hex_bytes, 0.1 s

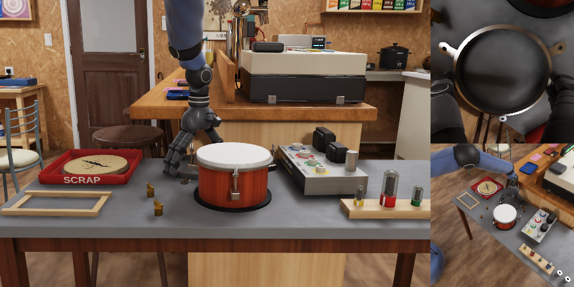R -46 353 1034, 0 100 0, -76 0 -66, 152, tips 0 -103 170, 15 103 170, -15 103 170. Base. Camera 369, 0 27 96, 100 -1 0

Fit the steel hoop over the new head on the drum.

7D783B769800800800000800800800800800800800800800800800800
